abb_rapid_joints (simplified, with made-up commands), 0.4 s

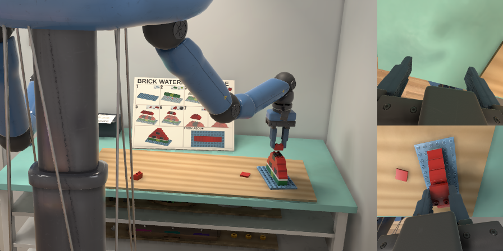R joints 46 39 63 0 -102 -51, 478 -630 135, 0 0 -100, 8 -100 0, 30. L joints -3 14 99 0 -113 3, 508 194 112, 0 0 -100, 0 -100 0, 94. Torso joints 725. Base. Camera -1262 -209 767, 95 -5 -31, -5 -100 4
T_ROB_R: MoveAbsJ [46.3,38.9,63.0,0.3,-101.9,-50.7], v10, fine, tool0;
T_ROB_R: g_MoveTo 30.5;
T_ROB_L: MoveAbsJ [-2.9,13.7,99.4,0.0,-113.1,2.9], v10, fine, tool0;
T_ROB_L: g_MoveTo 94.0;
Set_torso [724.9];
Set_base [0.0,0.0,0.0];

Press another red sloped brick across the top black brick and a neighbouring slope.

T_ROB_R: MoveAbsJ [46.2,38.7,62.8,0.2,-101.5,-50.7], v10, fine, tool0;
T_ROB_R: g_MoveTo 0.3;
Set_base [0.0,0.1,0.0];
